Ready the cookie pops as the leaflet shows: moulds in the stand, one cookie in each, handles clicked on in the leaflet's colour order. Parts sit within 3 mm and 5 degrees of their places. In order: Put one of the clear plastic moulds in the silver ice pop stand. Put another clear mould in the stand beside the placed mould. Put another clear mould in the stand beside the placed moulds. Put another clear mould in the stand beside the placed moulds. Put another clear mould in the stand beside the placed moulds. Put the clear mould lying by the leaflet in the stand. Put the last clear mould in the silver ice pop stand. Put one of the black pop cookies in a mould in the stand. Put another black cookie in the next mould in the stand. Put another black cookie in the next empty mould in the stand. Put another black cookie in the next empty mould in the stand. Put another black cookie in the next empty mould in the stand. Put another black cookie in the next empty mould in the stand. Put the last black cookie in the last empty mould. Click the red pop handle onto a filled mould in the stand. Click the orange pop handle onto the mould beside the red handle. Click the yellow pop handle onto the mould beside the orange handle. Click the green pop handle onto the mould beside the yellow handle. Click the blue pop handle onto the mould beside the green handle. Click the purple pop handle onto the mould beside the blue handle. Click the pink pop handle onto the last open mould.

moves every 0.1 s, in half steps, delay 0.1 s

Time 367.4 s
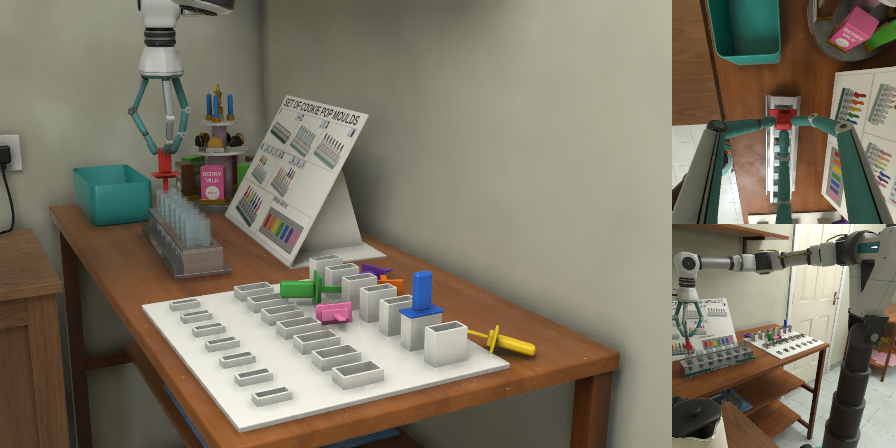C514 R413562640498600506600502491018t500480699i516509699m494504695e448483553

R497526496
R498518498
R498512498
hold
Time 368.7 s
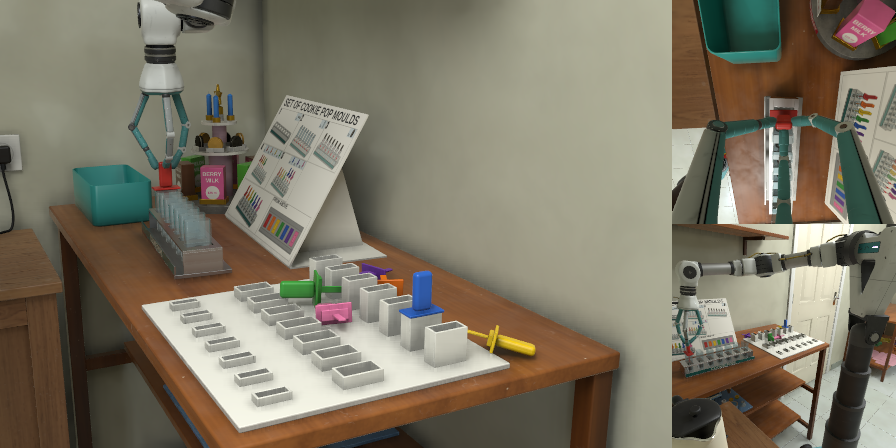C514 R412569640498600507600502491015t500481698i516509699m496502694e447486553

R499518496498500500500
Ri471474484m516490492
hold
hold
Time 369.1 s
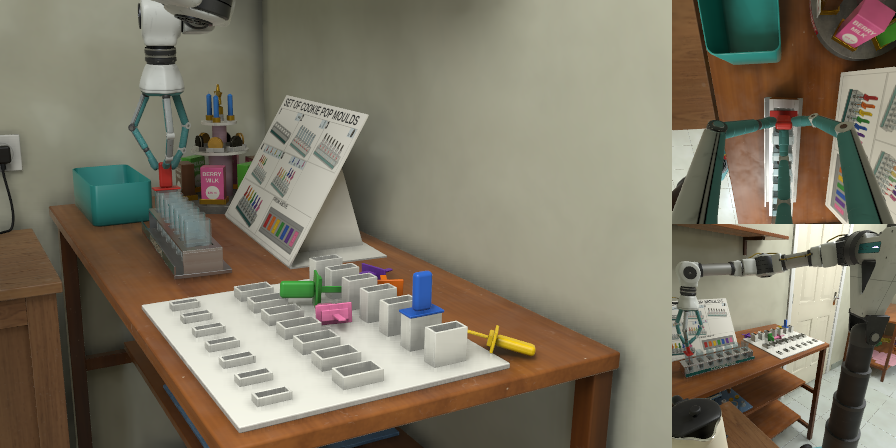C514 R412569641498600507600503491015t500481698i516509699m496502693e447487553

R499510496
R499504496t500519494i477481490m512493495
Rt500506498i492493497m504498498
R499504496t500499500i501500500m499500500
Rt500499500i501500500m499500500
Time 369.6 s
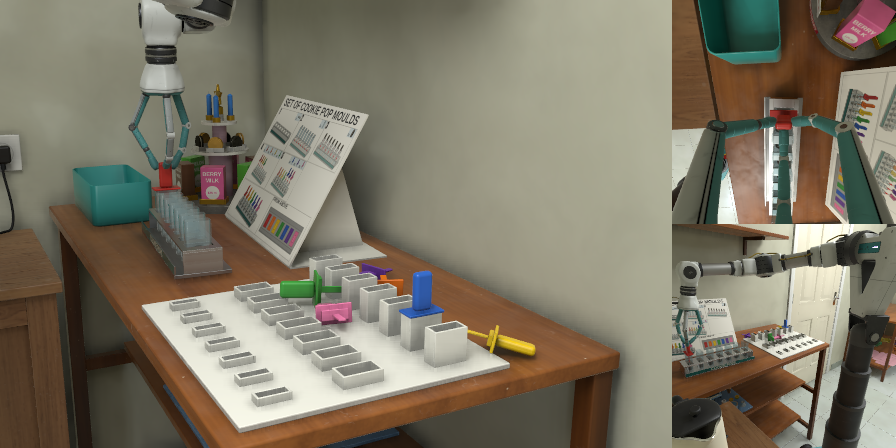C514 R412569640498600507600503491016t500480698i516509699m496502694e447487553

Rt500499500i501501500m499501500
Rt500498500i501501500m498501500
Rt500497500i503501500m497502500
Rt500497500
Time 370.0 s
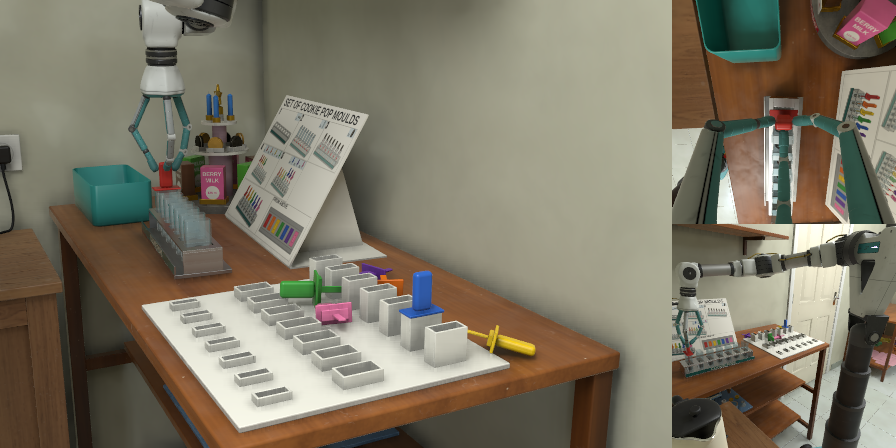C514 R413570640498600506600503491021t500478698i518511699m494503694e447487553

Rt500499500m498501501
Ri501501500m491505503
Rt500500501i501501500m489507504
Rm490506504
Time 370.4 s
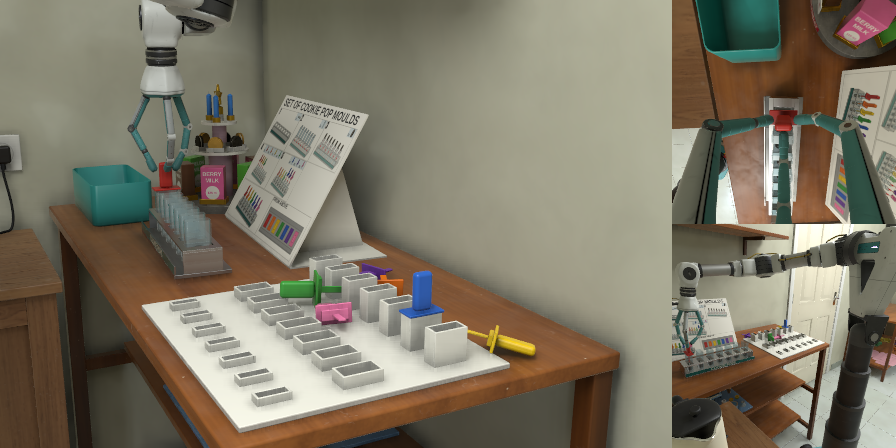C514 R413570640498600506600503491027t500476698i521512699m490506695e447487553

Rt500499501m494504503
hold
hold
R497488496m499501500
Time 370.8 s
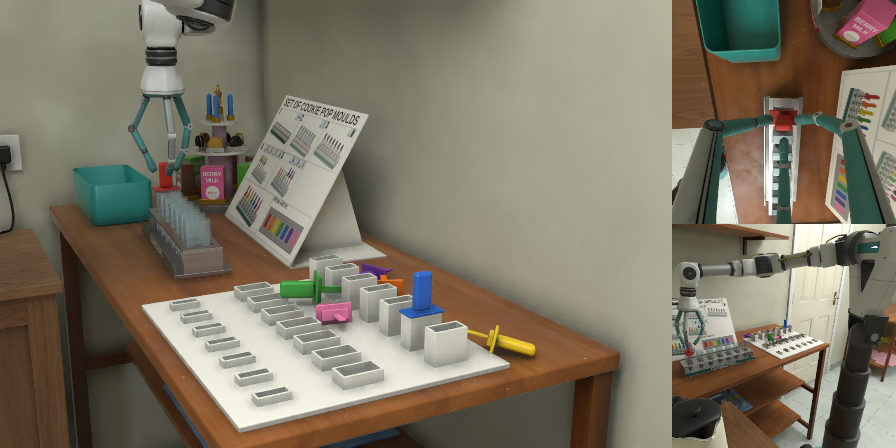C514 R413570640498600506600503491037t500475700i522513699m479512699e447487553

R497478494i501500500
R501466482
R508460462t500497500i503501500m497501500
R521464430t500492500i507504500m492504500
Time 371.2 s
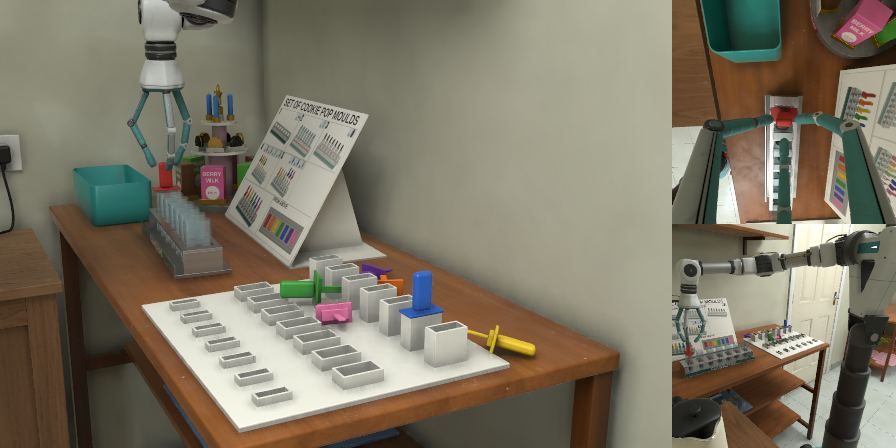C514 R413566639498600506600503491038t500475700i522513699m478513699e449486553

R531474397502500500500t500487500i511507500m488507500
R539486372t500484500i514508500m486508500
R545492357t500485500i513508500m487508500
R551496356500500500500
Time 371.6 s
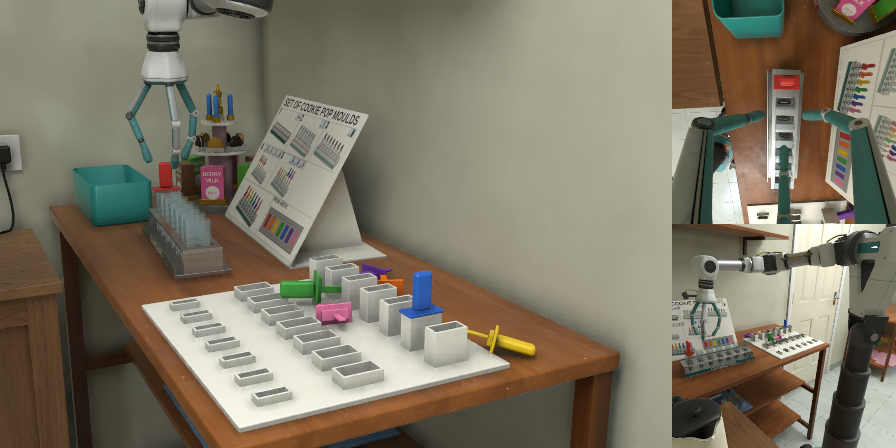C514 R419562621498600508600502491070t500458700i536520699m464521700e463484541

R557498359500500498500
R571498366
R582498373
R593496379500498500500
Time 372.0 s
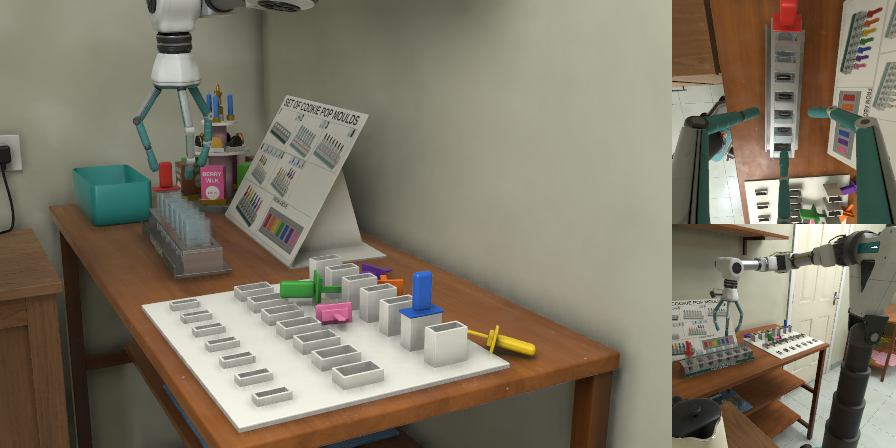C514 R431562597499600509600501491084t500451700i542524699m458524699e480482521

R600498382
R602496383
R604498383500500500500
R602496385
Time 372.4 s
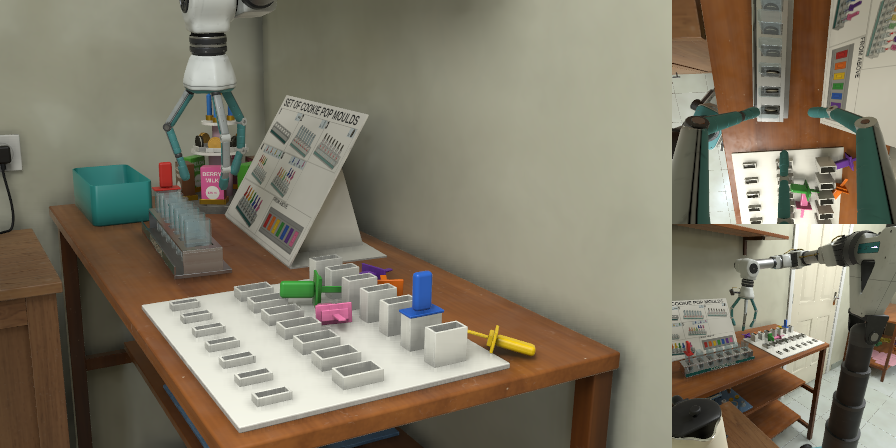C514 R449562577499600510600501492084t500451700i542524699m458524699e491475496

R602496385502500498500
R603500387
R605506391e495440373
R609518402502500500500e488452391
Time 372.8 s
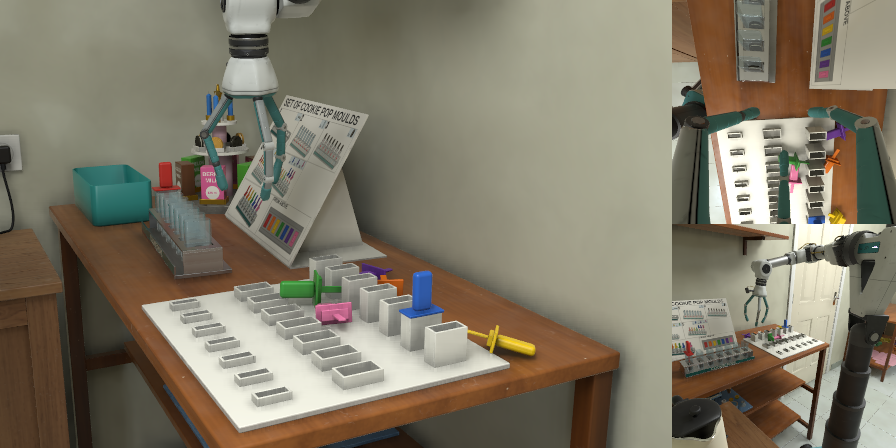C514 R468563557500599511600501492084t500451700i542524699m458524699e494464471

R616532416
R622550429
R626562440502498498500
R625568446
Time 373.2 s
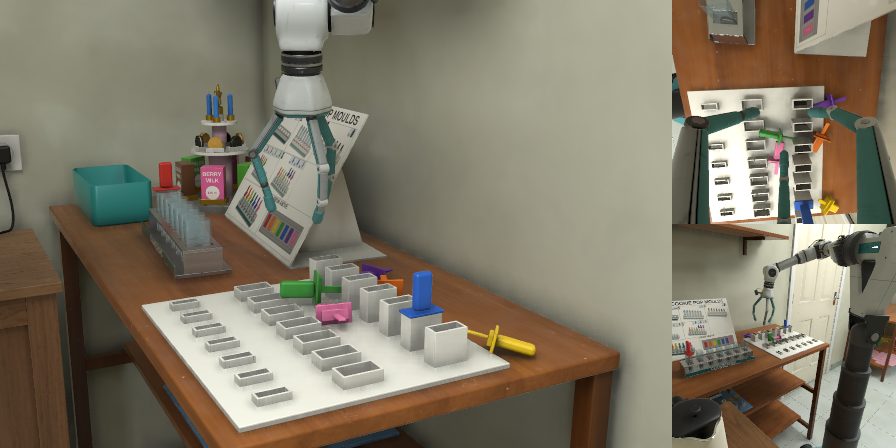C514 R489569543500599512600501492084t500451700i542524699m458524699e492457455

R621568449
R606566456502500498500
R583560466
R551546479
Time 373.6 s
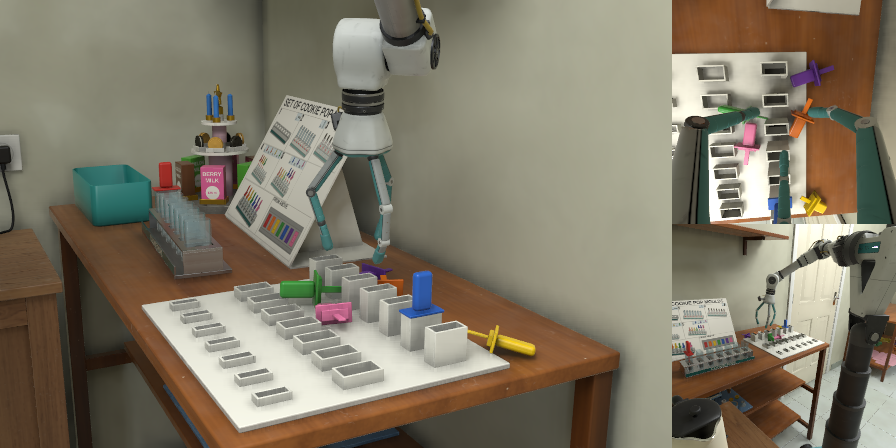C514 R510582535500599512600501493084t500451700i542524699m458524699e492457454

R523530492502500498500
hold
hold
R496498499
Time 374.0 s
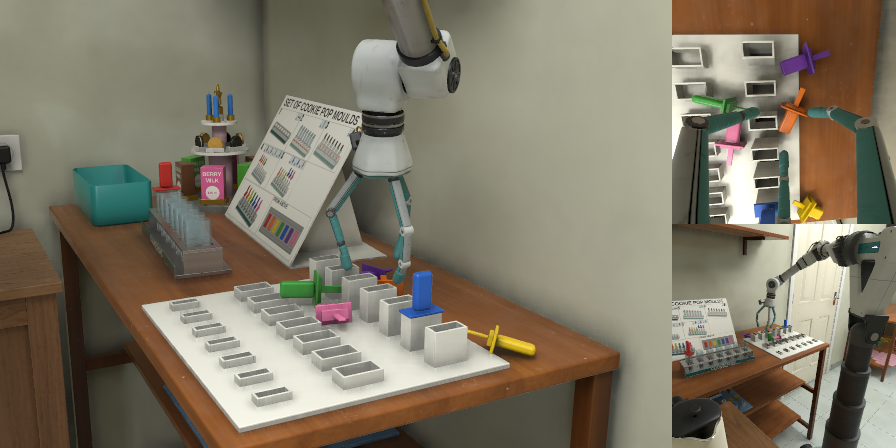C514 R515587533501599513600500493084t500451700i542524699m458524699e492459457

hold
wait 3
R496496503
hold
hold
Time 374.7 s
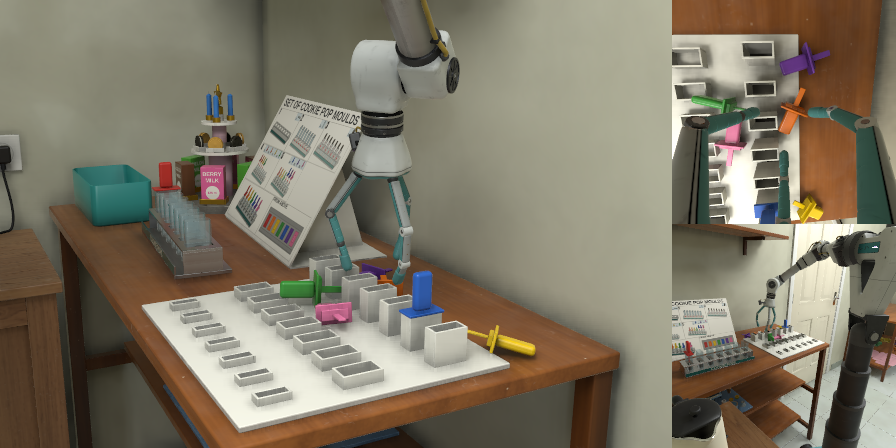C514 R515587533501599513600500493084t500451700i542524699m458524699e492459457

hold
R496500501
R496506501
R496520503
R499532504
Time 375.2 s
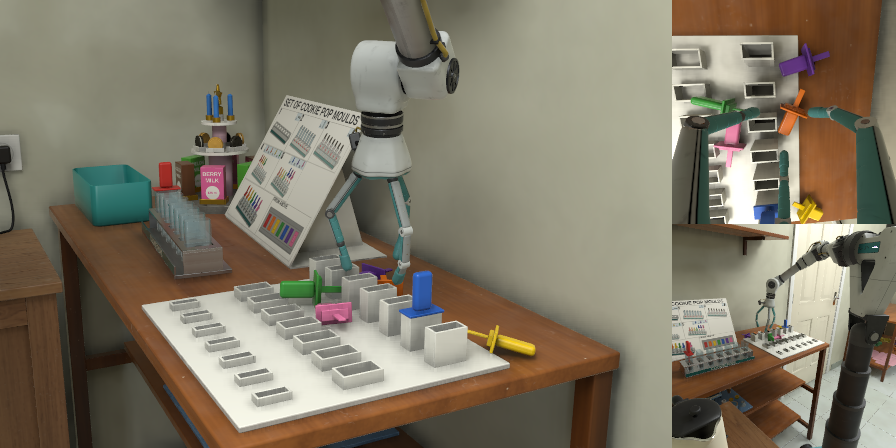C514 R515588534501599513600500493084t500451700i542524699m458524699e492459457

R499540506
R499542504t500503500i498499500m502498500
R497534505t500508500i493496500m507496500
R496524503t500512500i490494500m510494500
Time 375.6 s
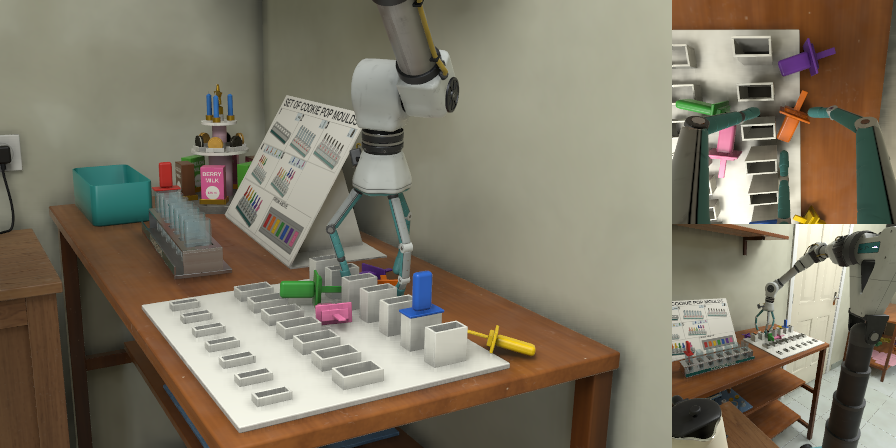C514 R516595535501599513600500493083t500452700i541524699m458524699e493462462

Rt500504500i495497500m505497500
Rt500506499i491495499m510495499
Rt500508498i486493497m514493497
Rm514493497
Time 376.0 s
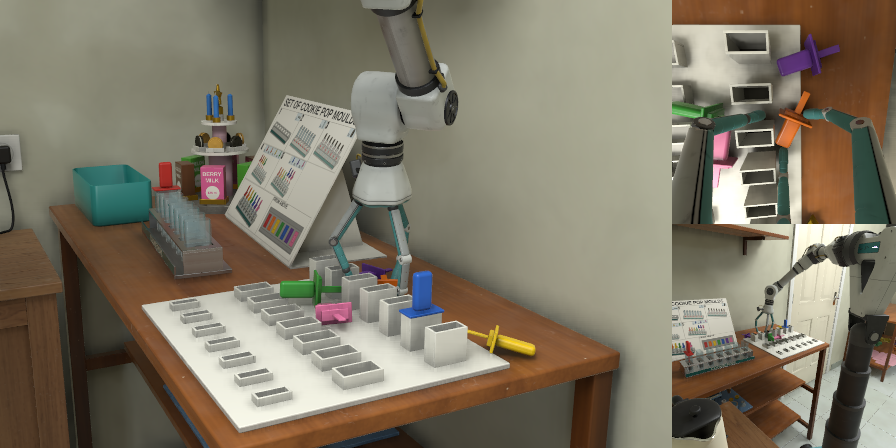C514 R516598535501599513600500493068t500461699i536519699m464520700e493464464

hold
Ri487496498
Rt500495502i496502501m505503501
Ri495503501
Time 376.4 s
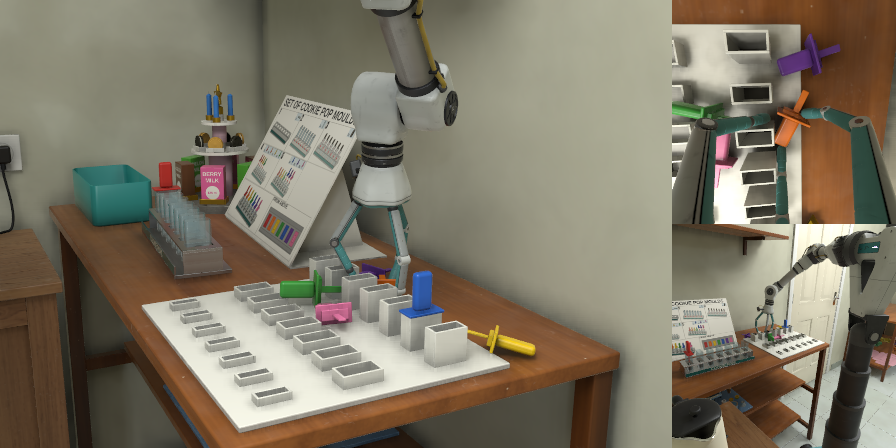C514 R516598535501599513600500493059t500469698i535516699m465516699e493464464

R496498499i494503501m506503501
Ri492502500m507502500
Rm508501500
R498498498i491500500m509501500
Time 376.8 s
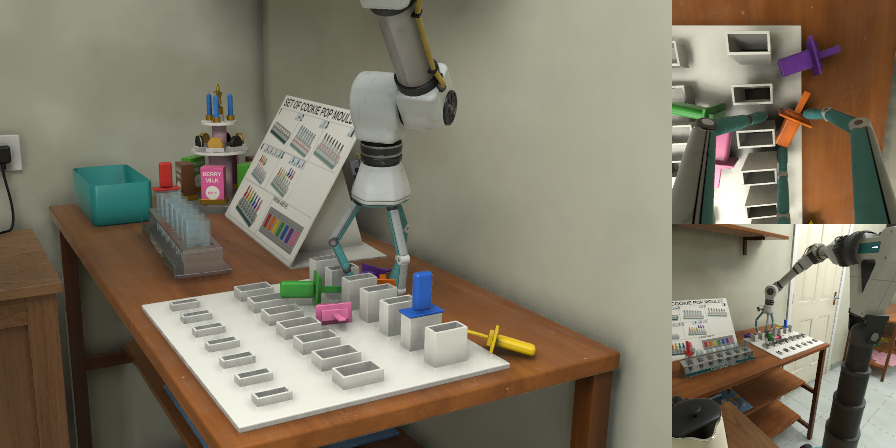C514 R515598535501599513600500493065t500465700i535519700m465519700e493464464

R498492500i490500500m510501499
R500480502i489499500m511500499
R506458509i489499499
R512438520i487498498m512499498
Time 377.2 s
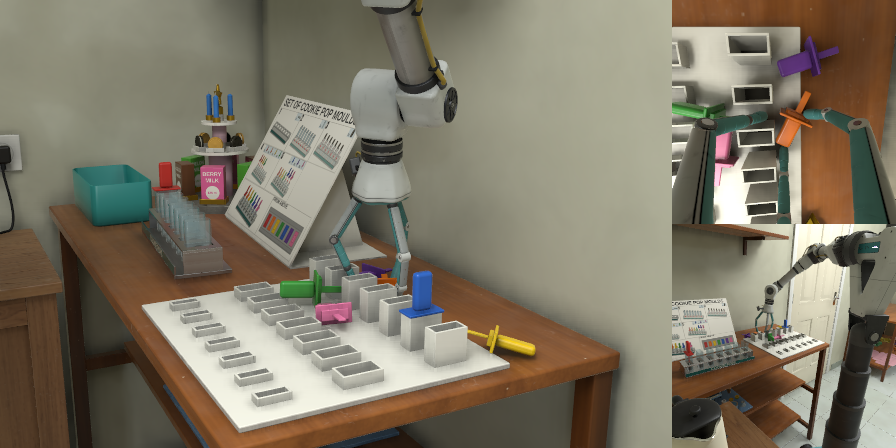C514 R516597536501599513600500493065t500464700i536520701m465520701e493463463

R523430539500500502500i487497498m512498498
R532442556i486497498m513498498
R539482564498500502500i485497497m514497498
R540526566m514497497
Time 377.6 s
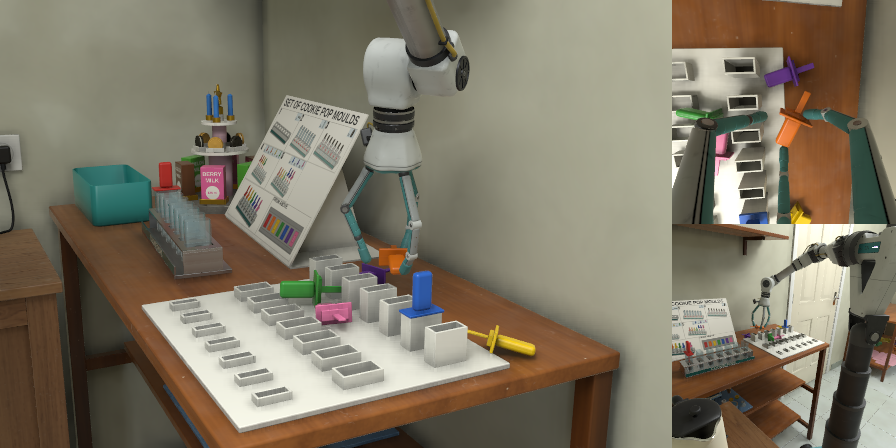C514 R520586543500599513600501493065t500464700i535520701m465520700e493462463

R531560552i484496497m515497497
R520570535i484496497m516497497
R511558516i483496496m517497497
R503536506i482496496m517496497
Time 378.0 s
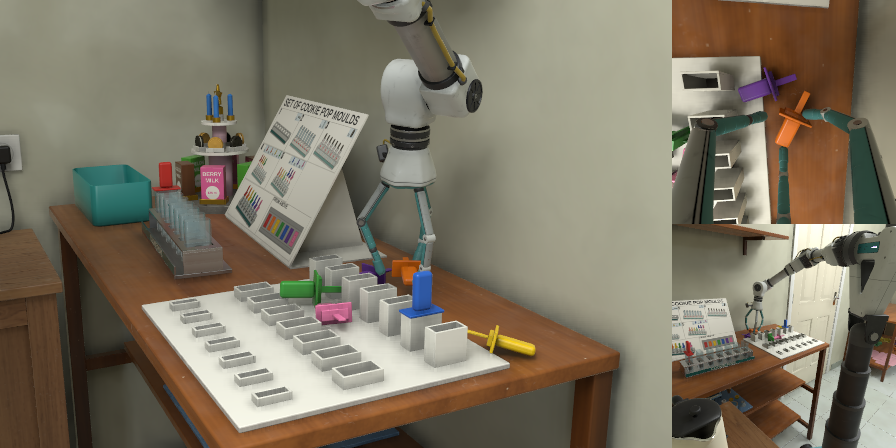C514 R526596552499599512600502493064t500464700i535519700m465519700e494471475

R500516498m518496497
Rt500496500i485499497m516498497
Rt500490500i490502497m511502497
Rt500489500i493505498m508504497
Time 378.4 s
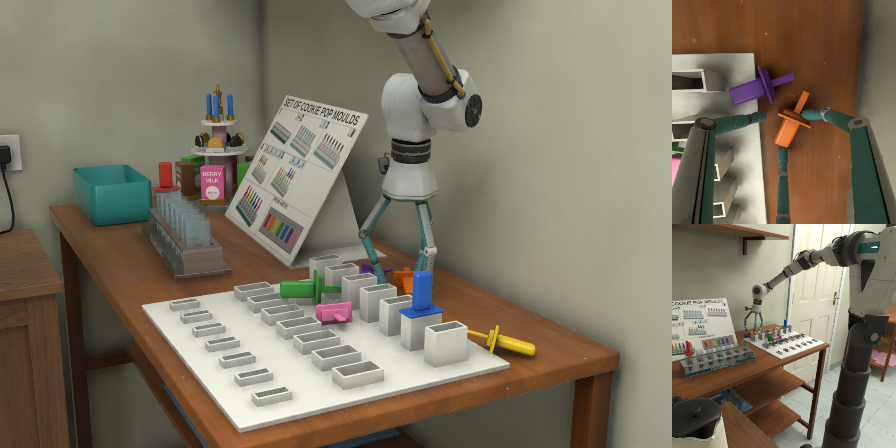C514 R526600552500599512600501493065t500462700i534518699m465519700e493474478

Ri494505498m507504498
Ri495503499m505503499
Ri496501499m504501499
Ri497500500m503500500
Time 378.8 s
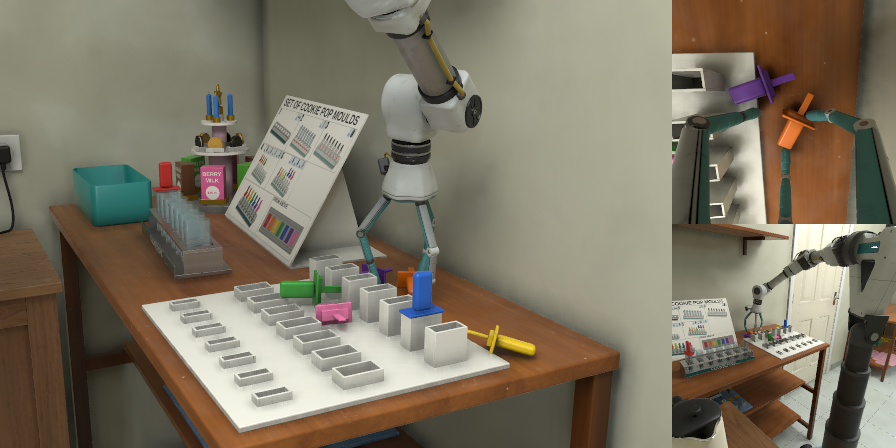C514 R527600552500599512600501493076t500453700i536524698m465524698e493474478

Ri498500500m502500500
Ri499500500m501500500
Ri500499501m501499500
R496496499m500499501
Ri501499501m499499501
Ri501499501m498499501
Ri503500500m497499500
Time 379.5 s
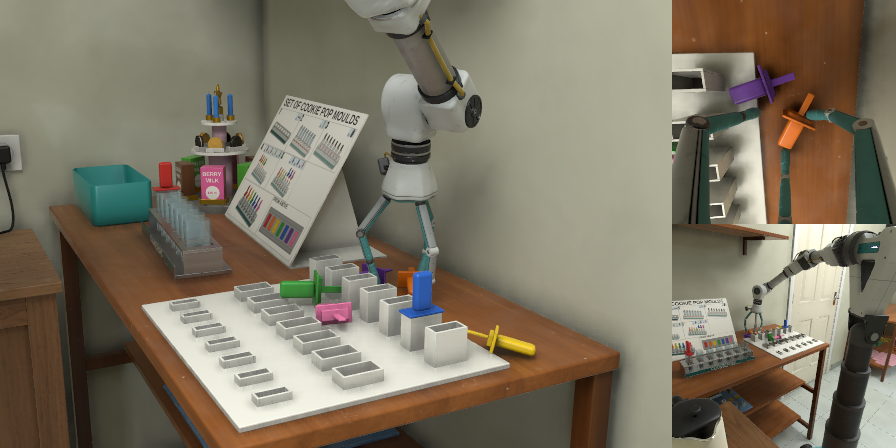C514 R527600552500599512600501493078t500453700i538524700m462524700e493474478

R496494499i503500500m497500500
R496488499i503500500
R497478496
R499458492498504500500m499500500
R500442488496510501500t500503500i498498500m502498500
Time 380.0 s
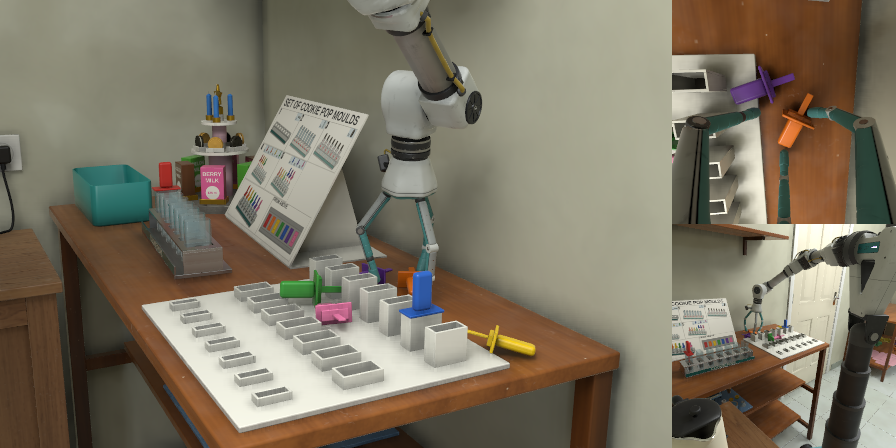C514 R527598552500599512600501493081t500453700i541524700m460524699e493473477

R503432479492526503500t500508500i493496500m507495500
R508436472488540504500t500512500i489494500m510494500
R511462468485552505500t500512500i489494500m511494500
R513492467484554503500t500512500i489494500m510494500
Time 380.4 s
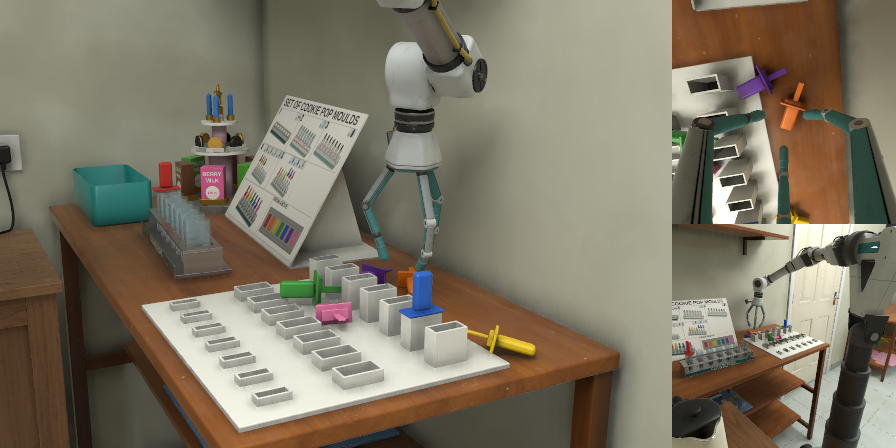C514 R528588548500600507597502476062t500463700i532519700m467518700e494469473

R512514474486544502500t500505499i495497499m505497499
R507520481490530502500t500502500i498499500m501500500
R502514489t500502500i498499500m502499500
Rt500507499i493496499m507496499
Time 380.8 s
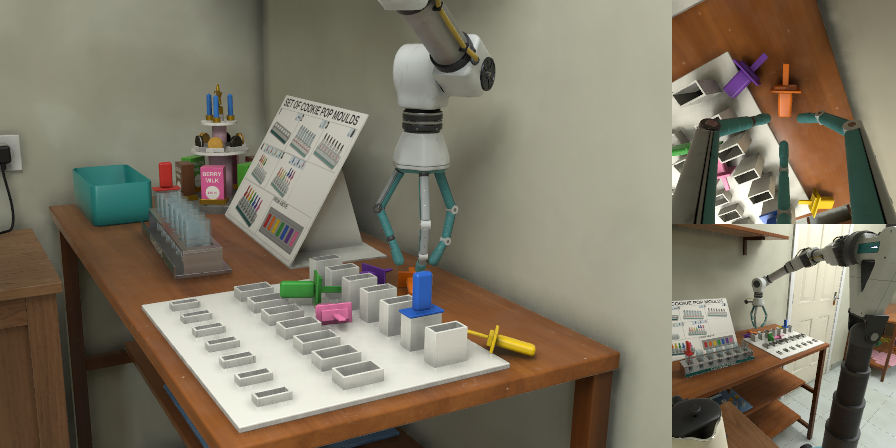C514 R530590544499600500588501453047t500470699i526515699m474515699e494470475

Rt500501500i499499500m501499500
Rt500499500m500500501
hold
Ri501501500m499501500
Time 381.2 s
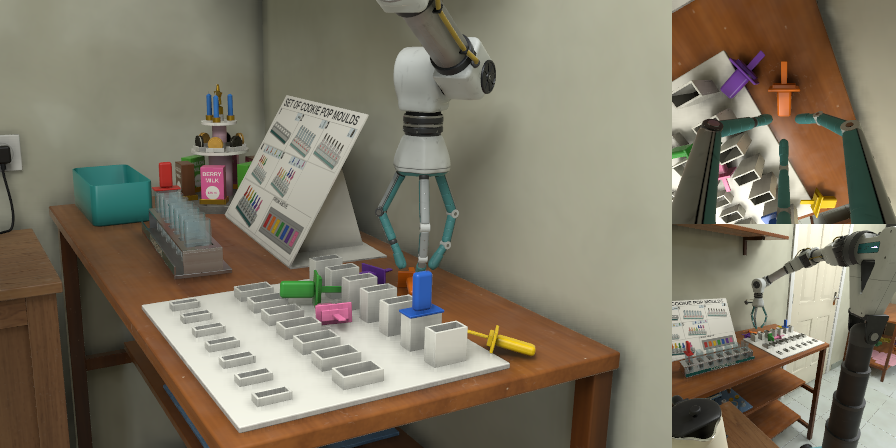C514 R530591543499600499588500452042t500473699i524513699m476514700e494471476

R495500497500500498500
R495506497
R497520494
R497532496
R497540496
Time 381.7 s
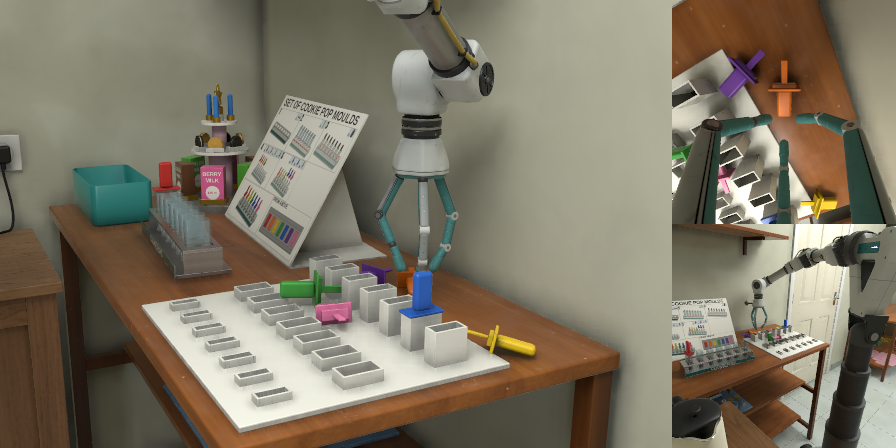C514 R530592543500600499588500452043t500473699i524514699m476514699e494471476

R498542498
R495534497
R497524496
hold
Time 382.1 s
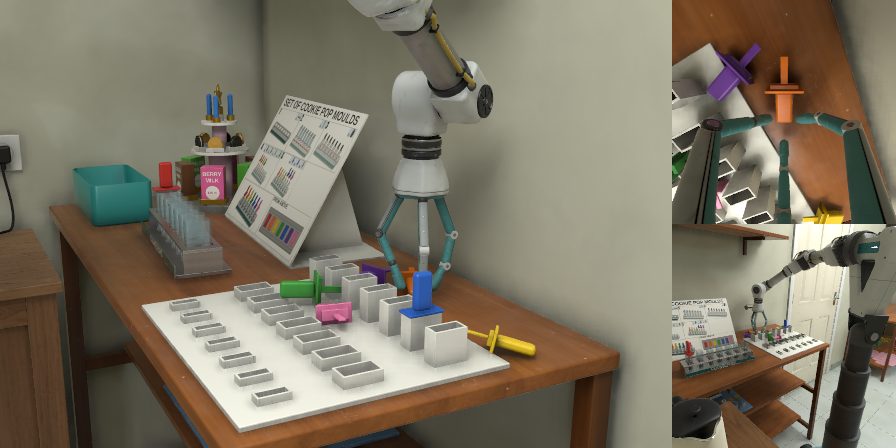C514 R530600543500600499588500452043t500473699i524514699m476514699e493475479

R496502499
hold
Rt500502500i498499500m502499500
Rt500504500i496498500m504498500
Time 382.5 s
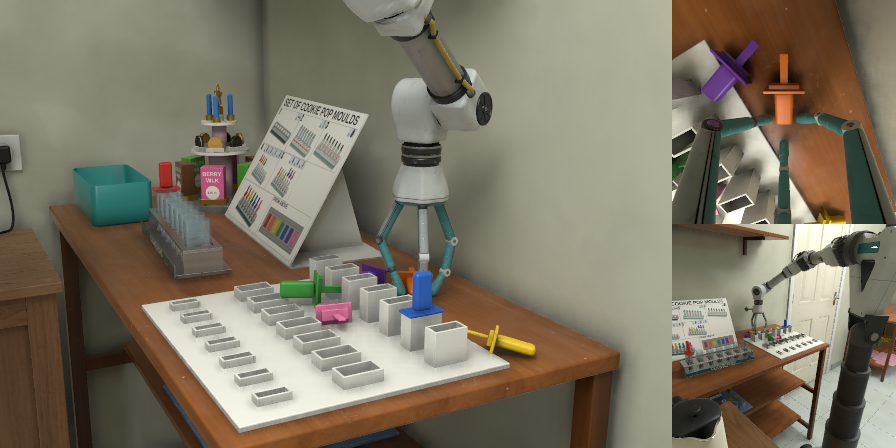C514 R530602543500600499587500452043t500473699i524514699m476514699e493475480

Rt500504500
Rt500504500i496497500m504498500
Rt500504500i496497500m504498500
Rt500504500i496498500m504498500
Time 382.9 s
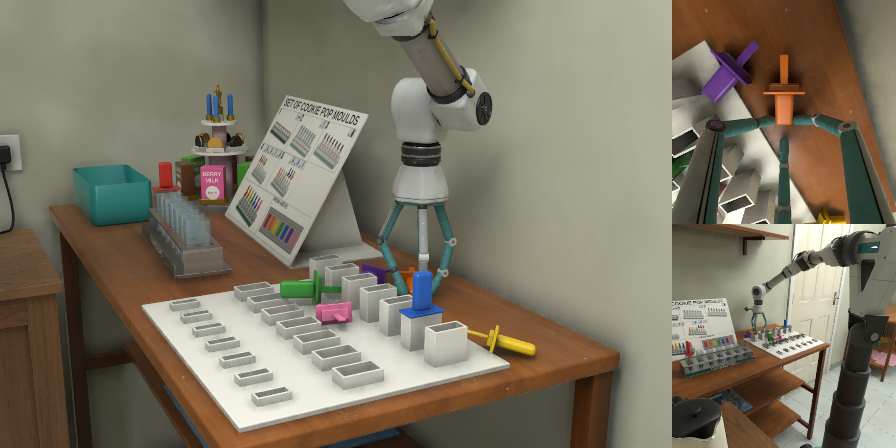C514 R530602543500600499588500452032t500478699i519511699m480512699e493475480

Rt500501500i499499500m501499500
hold
hold
R498488498i499499499
R496478501502500500500
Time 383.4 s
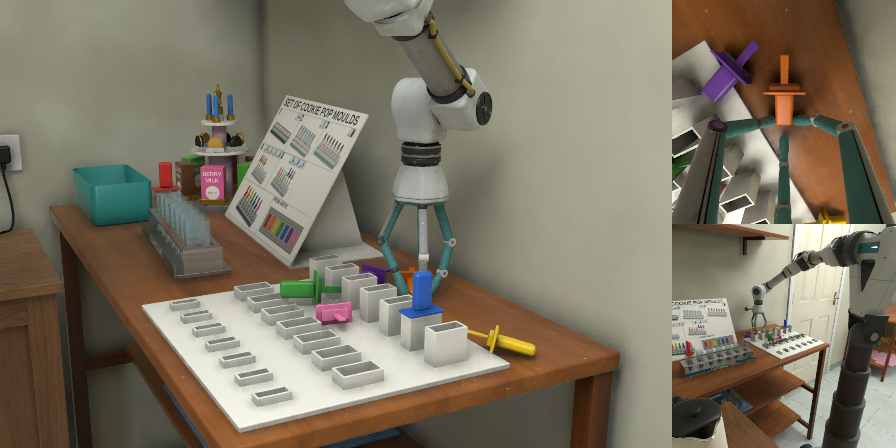C514 R530602543500600499588500452029t500479700i518511700m482510699e493475480

R497458505506500499500t500502500i498498500m501499500
R495442507510500500500i498498500
R497428509520500501500
R496422515531500501500
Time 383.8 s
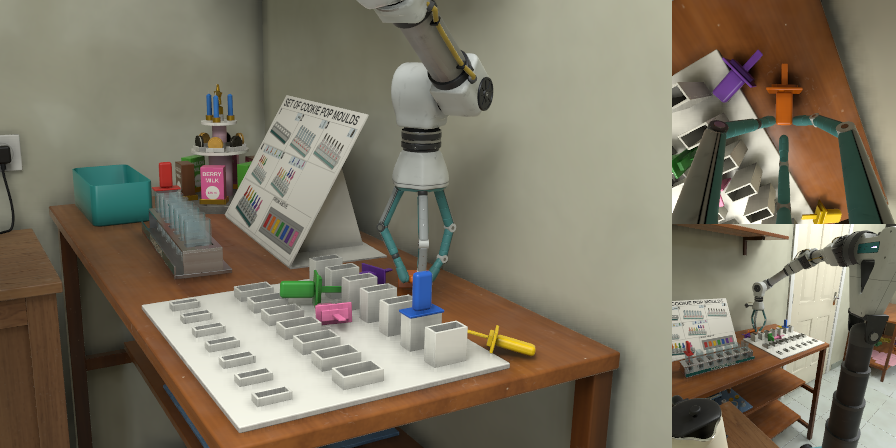C514 R530595544500600503588501452028t500479700i518511700m483509699e493472477

R497422519538500500500
R496428523543500501500
R495442521536500500500
R496458515527500502500
